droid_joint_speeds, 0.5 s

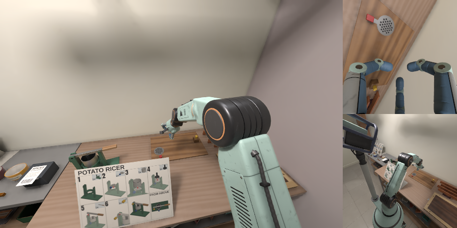R joints -7 31 90 12 22 -3, 670 105 204, 52 15 -84, 85 -4 52, 34, tips 0 -25 133, 22 13 133, -22 13 133. Torso joints 316. Base. Camera 57 195 731, 84 -14 -53, -17 -99 0

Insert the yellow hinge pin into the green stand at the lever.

[0.31, 0.24, -0.37, -0.15, 0.31, -0.01, 0.76, 0.000, 0.000, 0.000, 0.000, 0.000, 0.000, 0.000, 0.000, 0.000, 0.000, 0.000, 0.000, 0.000]
